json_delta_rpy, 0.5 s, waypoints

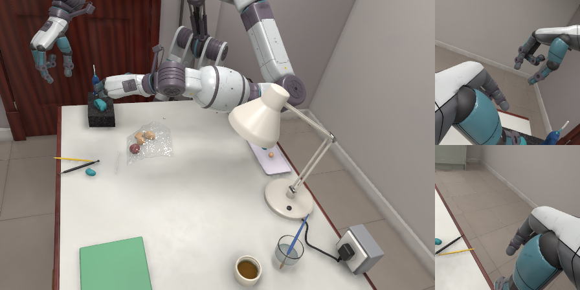R 665 -103 212, 6 24 -97, 99 -15 2, 26, tips 21 26 153, 22 90 155, 9 55 92. L 588 33 183, -35 -72 -60, -90 44 0, 25, tips 22 -27 153, 22 -90 155, 9 -54 92. Camera 1312 677 808, -72 -23 -65, -44 88 17

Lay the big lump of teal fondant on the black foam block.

{"done": true}
